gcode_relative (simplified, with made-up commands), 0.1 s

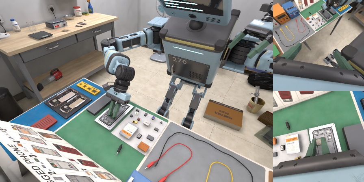R 643 -168 899, 53 -1 -85, -2 -100 0, 17. L 260 234 1189, 47 -42 -77, -76 -64 -11, 110. Base. Camera 984 209 1452, -63 -44 -64, -57 82 0

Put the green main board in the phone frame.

T1 G91 G1 X3.6 Y-0.1 Z-2.8 A0.0 B0.0 C0.0 S13.4
